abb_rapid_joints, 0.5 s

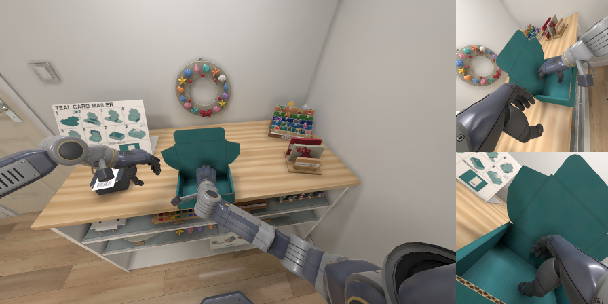R joints 3 29 -57 87 -28 -65 60, 566 29 859, 44 0 -90, 90 3 44, 66, tips 15 6 125, 21 87 125, 4 87 125, -13 88 121, -27 90 109. L joints 64 100 -96 97 114 -45 -23, 508 208 995, 4 -4 -100, -66 75 -5, 44, tips 15 -17 124, 21 -76 125, 4 -76 125, -12 -77 122, -28 -79 109. Torso joints 562. Base. Camera 116 -11 1430, 73 -11 -67, -15 -99 0
T_ROB_R: MoveAbsJ [3.4,29.0,-57.1,86.5,-28.4,-65.2,60.2], vmax, fine, tool0;
T_ROB_R: g_MoveTo 65.8;
T_ROB_R: Set_thumb [15.1,6.2,124.5];
T_ROB_R: Set_index [20.6,87.0,125.4];
T_ROB_R: Set_middle [3.7,87.0,125.3];
T_ROB_R: Set_ring [-12.6,87.5,121.4];
T_ROB_R: Set_little [-27.3,89.7,108.9];
T_ROB_L: MoveAbsJ [63.9,100.0,-95.9,97.0,113.8,-44.9,-23.5], vmax, fine, tool0;
T_ROB_L: g_MoveTo 44.4;
T_ROB_L: Set_thumb [15.1,-16.9,124.5];
T_ROB_L: Set_index [21.1,-76.2,125.3];
T_ROB_L: Set_middle [3.5,-76.5,125.2];
T_ROB_L: Set_ring [-12.3,-77.0,121.8];
T_ROB_L: Set_little [-27.7,-78.5,109.1];
Set_torso [562.2];
Set_base [0.0,0.0,0.0];

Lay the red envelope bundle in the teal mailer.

T_ROB_R: MoveAbsJ [-0.5,36.6,-53.1,77.4,-24.5,-62.8,61.7], vmax, fine, tool0;
T_ROB_R: g_MoveTo 65.9;
T_ROB_R: Set_thumb [14.9,6.0,124.5];
T_ROB_R: Set_index [20.5,86.8,125.4];
T_ROB_R: Set_middle [4.2,87.8,125.7];
T_ROB_R: Set_ring [-12.5,87.7,121.4];
T_ROB_R: Set_little [-27.3,89.9,109.5];
T_ROB_L: MoveAbsJ [64.0,100.1,-95.9,97.2,113.9,-44.8,-23.5], vmax, fine, tool0;
T_ROB_L: g_MoveTo 44.7;
T_ROB_L: Set_thumb [14.9,-16.3,124.5];
T_ROB_L: Set_index [21.1,-76.1,125.3];
T_ROB_L: Set_middle [3.6,-77.1,126.0];
T_ROB_L: Set_ring [-12.2,-76.7,121.8];
T_ROB_L: Set_little [-27.3,-78.0,109.1];
Set_base [0.0,-0.1,0.0];
